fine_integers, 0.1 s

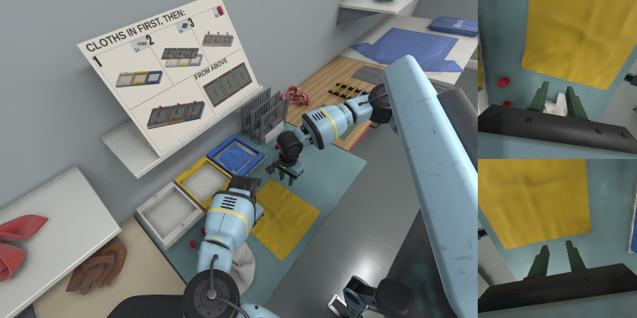R 533 -129 83, -4 -1 -100, 100 0 -4, 33. L 531 103 85, -4 1 -100, -100 -2 4, 34. Base. Camera 279 320 821, 50 -42 -76, -72 -69 -9
53306,-12911,8343,-22089,-22049,463,3342,53088,10349,8517,22229,-21891,-509,3384,0,0,0

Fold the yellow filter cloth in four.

51086,-12671,8344,-22157,-22118,235,3342,50854,10177,8418,22336,-21993,-360,3384,8,-1,0
